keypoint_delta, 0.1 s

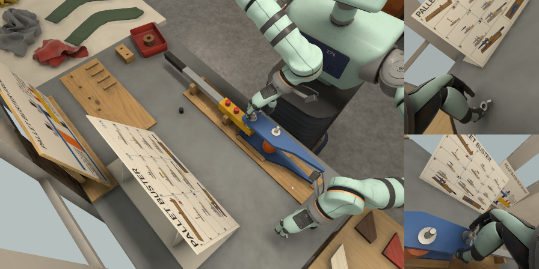R 156 676 446, 0 100 0, -97 0 -24, 31, tips 12 8 104, 13 67 105, 5 37 62. L 218 775 144, 0 100 0, 88 0 47, 18, tips 13 -18 104, 13 -61 105, 5 -37 63. Base. Camera 1669, -1 87 49, 100 1 0

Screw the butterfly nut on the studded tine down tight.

R499501529503499504496499496t500501500i500503500m500501499 L500500500504499503496499498t500500500i500500500m500500500 B500500500
